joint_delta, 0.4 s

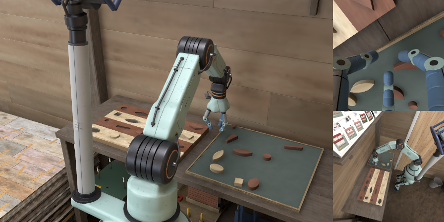R joints -7 45 77 -1 51 68, 586 73 76, 0 0 -100, 49 -87 0, 38, tips 0 -27 147, 23 13 147, -23 14 147. Torso joints 286. Base. Camera -691 -475 904, 74 47 -48, 52 -85 -3

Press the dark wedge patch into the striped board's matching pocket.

R555561406506534558501i500500500m500500500 B500500500
